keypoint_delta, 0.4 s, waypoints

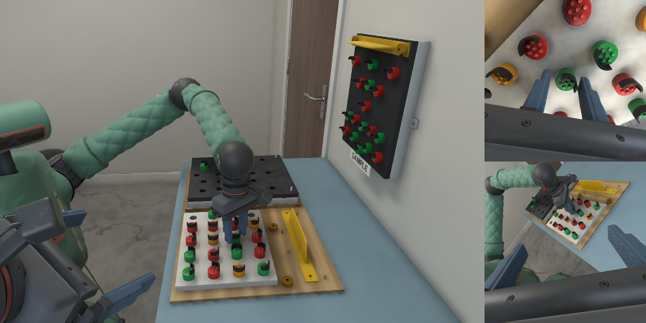R -155 251 305, 34 40 85, 78 37 -49, 110. L -14 515 689, 0 100 0, -73 0 -69, 37. Base. Camera 561, 0 41 91, 100 -1 0

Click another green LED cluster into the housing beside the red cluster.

R499500500 L499506500 B500500499
